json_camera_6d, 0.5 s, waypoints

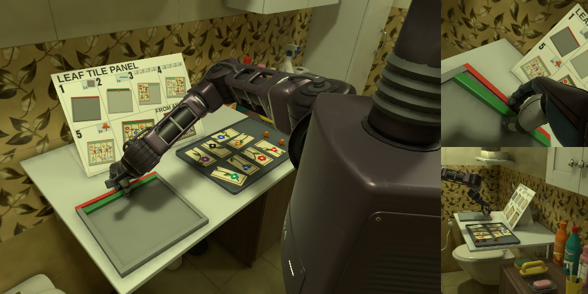R -261 113 801, -11 79 60, -67 -51 54, 20, tips 12 22 104, 19 55 105, 5 54 105, -8 33 50, -18 34 46. Base. Camera 577, 5 -83 -55
{"arm": {"position": [-0.261, 0.113, 0.801], "rotation": [-0.732, 0.345, -0.587, -0.672, -0.507, 0.540], "gripper": 0.020, "thumb": [0.012, 0.022, 0.104], "index": [0.019, 0.055, 0.105], "middle": [0.005, 0.054, 0.105], "ring": [-0.008, 0.033, 0.050], "little": [-0.018, 0.034, 0.046]}, "base": [0.000, 0.000, 0.000]}

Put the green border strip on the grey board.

{"arm": {"position": [-0.268, 0.108, 0.806], "rotation": [-0.733, 0.344, -0.587, -0.672, -0.507, 0.540], "gripper": 0.019, "thumb": [0.013, 0.024, 0.104], "index": [0.019, 0.055, 0.105], "middle": [0.005, 0.055, 0.105], "ring": [-0.009, 0.034, 0.052], "little": [-0.018, 0.033, 0.048]}, "base": [0.000, 0.000, 0.000]}
